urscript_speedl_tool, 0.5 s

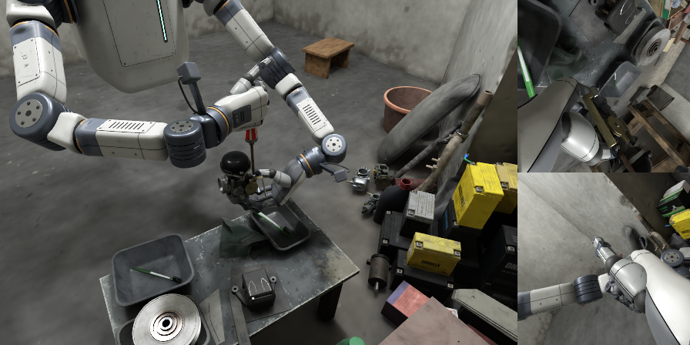R -33 290 629, -10 6 99, 100 -1 10, 0, tips 67 94 80, 22 41 70, 5 41 71, -11 37 69, -29 45 73. L -34 511 552, -95 -23 -19, 18 -95 25, 50, tips 13 -14 124, 23 -70 125, 5 -87 125, -17 -85 121, -27 -74 109. Camera 916, -1 64 77, 100 2 0

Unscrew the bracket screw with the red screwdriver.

speedl(in_tool([0.012, 0.066, -0.010, -0.86, -0.01, 0.05]), a=5) # right
rq_move(255) # right
set_thumb([0.000, 0.000, 0.000]) # right
set_index([0.000, 0.000, 0.000]) # right
set_middle([0.000, 0.000, 0.000]) # right
set_ring([0.000, 0.000, 0.000]) # right
set_little([0.000, 0.000, 0.000]) # right
speedl(in_tool([0.009, -0.003, -0.002, 0.08, 0.41, 0.09]), a=5) # left
rq_move(162) # left
set_thumb([0.000, 0.000, 0.000]) # left
set_index([0.000, 0.000, 0.000]) # left
set_middle([0.000, 0.000, 0.000]) # left
set_ring([0.000, 0.000, 0.000]) # left
set_little([0.003, 0.001, 0.000]) # left
